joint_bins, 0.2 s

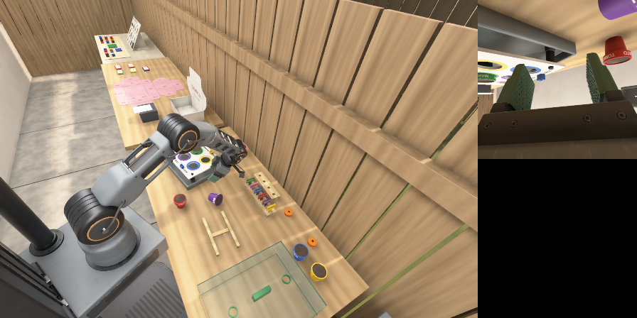R joints 8 58 77 27 70 32, 550 11 907, -28 47 -84, -83 -56 -4, 67. Torso joints 577. Base. Camera -15 -493 1691, 62 41 -67, 59 -80 6

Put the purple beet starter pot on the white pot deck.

147 123 144 145 130 127 182 128 128 128 128
